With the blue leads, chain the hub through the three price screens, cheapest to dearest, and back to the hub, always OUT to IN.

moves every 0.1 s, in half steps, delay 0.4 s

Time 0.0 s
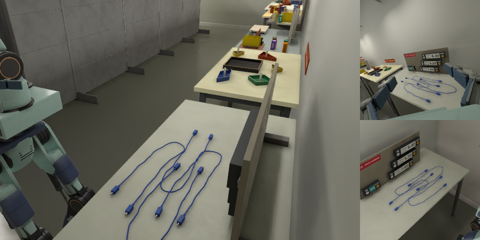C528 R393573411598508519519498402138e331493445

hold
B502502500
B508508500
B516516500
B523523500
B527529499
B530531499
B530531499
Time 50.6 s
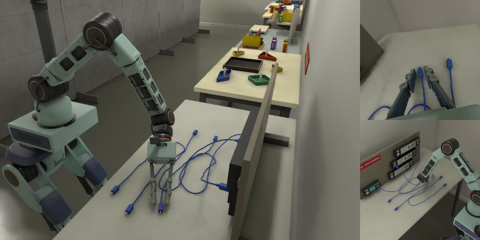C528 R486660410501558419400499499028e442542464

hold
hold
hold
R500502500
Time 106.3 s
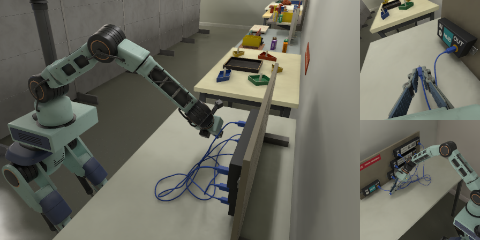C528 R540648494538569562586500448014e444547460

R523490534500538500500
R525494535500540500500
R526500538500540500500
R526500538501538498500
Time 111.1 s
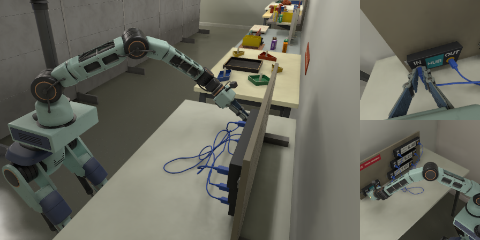C528 R580646518573560469462499408014e458560508

R500500500500500500514
hold
R500500500
hold
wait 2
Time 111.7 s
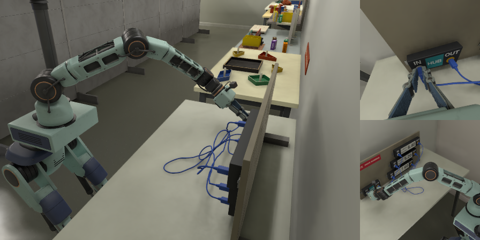C528 R579646518574560469462499408017e458560509

R490490505
R477480510
R459466517
R447458523499500502534
R439452526
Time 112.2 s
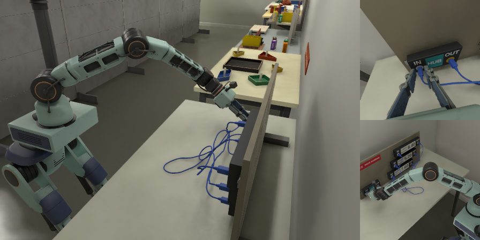C528 R579646518573560469462499408028e458561509

R439450526
R442452523
R447458521
R460470515
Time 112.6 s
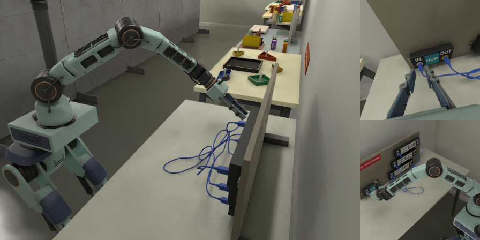C528 R570638522574560469462499407034e453551509

R477482510
R490492505
hold
hold
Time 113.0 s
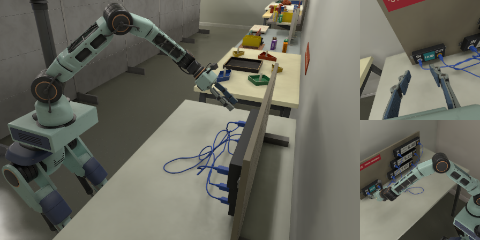C528 R558628527574560469462499408062e444539510

hold
hold
hold
hold
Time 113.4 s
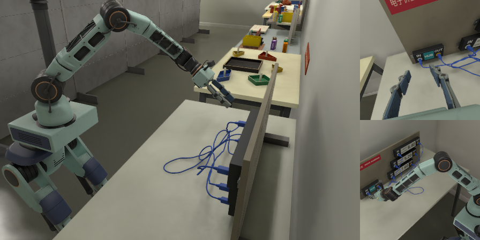C528 R556627528573561469462499408062e442537510

hold
hold
hold
hold
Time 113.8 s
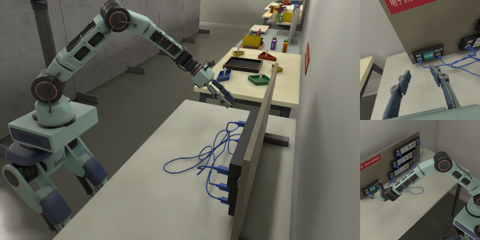C528 R556627528573561469462499408062e442537510

hold
hold
hold
hold
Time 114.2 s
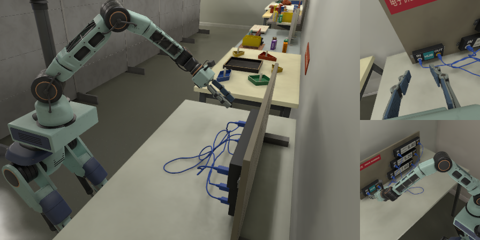C528 R556627528573561469462499408062e442537510

done
